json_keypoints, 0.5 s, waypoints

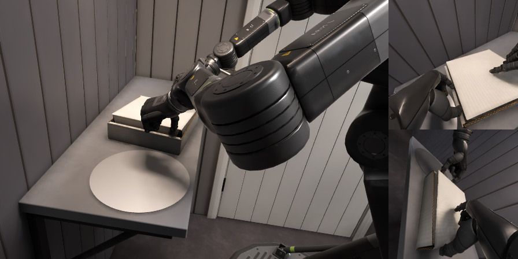R 511 103 861, 32 17 -93, 9 97 21, 66, tips 15 -7 123, 15 103 125, 6 44 74, -10 40 66, -21 39 60. L 439 273 872, 16 -34 -93, -91 -41 -1, 29, tips 14 -16 124, 15 -77 125, 6 -43 74, -10 -40 66, -21 -39 60. Base. Camera -22 789 1248, 50 -73 -47, -78 -61 12
{"right": {"points": [473.0, 82.1, 973.3, 507.3, 61.2, 852.4, 514.8, 144.5, 870.4], "thumb": [15.3, -7.4, 123.3], "index": [14.9, 102.8, 124.5], "middle": [6.0, 43.5, 74.0], "ring": [-9.6, 40.5, 66.1], "little": [-21.4, 39.2, 59.8]}, "left": {"points": [419.7, 313.2, 983.0, 416.4, 262.7, 871.5, 461.2, 283.0, 871.8], "thumb": [14.0, -15.9, 124.1], "index": [14.9, -77.0, 125.5], "middle": [5.8, -43.2, 73.7], "ring": [-10.1, -40.0, 66.2], "little": [-21.1, -39.0, 59.5]}, "base": [0.0, 0.0, 0.000]}

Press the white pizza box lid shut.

{"right": {"points": [471.6, 88.2, 968.6, 507.5, 61.8, 849.8, 512.6, 143.5, 861.9], "thumb": [16.1, -5.4, 124.0], "index": [16.3, 101.3, 125.1], "middle": [5.8, 43.8, 73.6], "ring": [-9.7, 40.5, 65.6], "little": [-21.2, 39.2, 59.8]}, "left": {"points": [414.0, 326.9, 991.5, 411.1, 276.5, 879.9, 455.2, 296.5, 880.2], "thumb": [15.4, -16.4, 124.2], "index": [14.9, -76.1, 125.5], "middle": [6.2, -42.9, 73.0], "ring": [-10.2, -40.1, 65.8], "little": [-21.2, -39.5, 59.3]}}
